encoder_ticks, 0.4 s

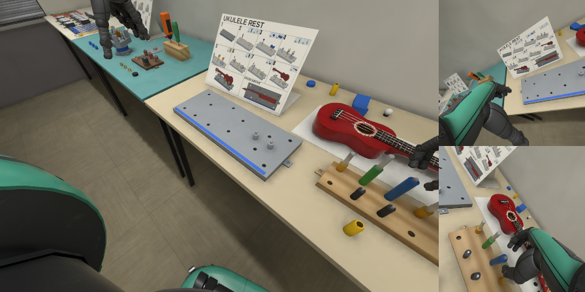R joints 80 78 -72 126 -117 65 -136, 477 -252 131, -1 -1 -100, 99 15 -1, 38, tips 15 21 124, 24 73 125, 6 73 126, -10 41 66, -21 39 60. L joints 4 90 36 109 89 -85 19, 448 419 325, 0 -1 -100, -100 0 0, 96, tips 15 12 123, 21 -106 124, 4 -106 125, -13 -107 122, -28 -104 102. Torso joints 237. Base. Head 25 42. Camera 132 35 464, 58 31 -75, 41 -91 -6
2956,2938,1228,3482,718,2788,498,38,15,21,124,24,73,125,6,73,126,-10,41,66,-21,39,60,2096,3074,2455,3285,3060,1075,2264,96,15,12,123,21,-106,124,4,-106,125,-13,-107,122,-28,-104,102,237,0,0,2048,2328,2525

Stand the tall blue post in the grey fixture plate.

2898,2935,1196,3472,645,2719,527,23,15,28,124,24,65,125,6,63,125,-10,41,66,-21,39,60,2096,3073,2455,3286,3060,1075,2264,96,15,12,123,21,-106,124,4,-106,125,-13,-107,122,-28,-104,102,237,0,0,2048,2328,2525
